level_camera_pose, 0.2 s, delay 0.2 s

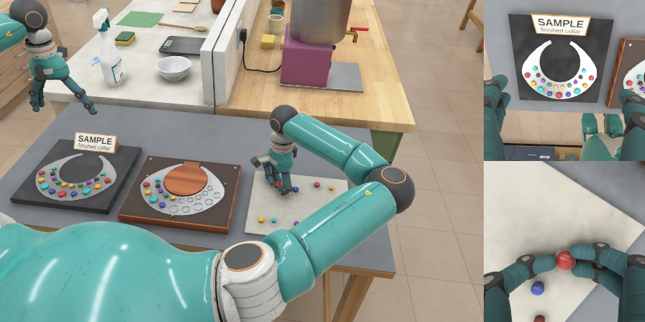R 105 750 718, 0 100 0, -39 0 92, 14, tips 0 -17 130, 12 14 131, -12 15 131. L -454 526 785, 0 100 0, 99 0 -15, 126, tips 0 75 145, 12 -74 147, -12 -74 147. Base. Camera 757, 0 67 74, 100 0 0
R526687429500600500461500592014t500500500i500500500m500500500 L386632446500600500599500485126t500500500i500500500m500500500 B500500500

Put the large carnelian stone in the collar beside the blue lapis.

R526684429500600500461500592012t500502499i500499499m500498499
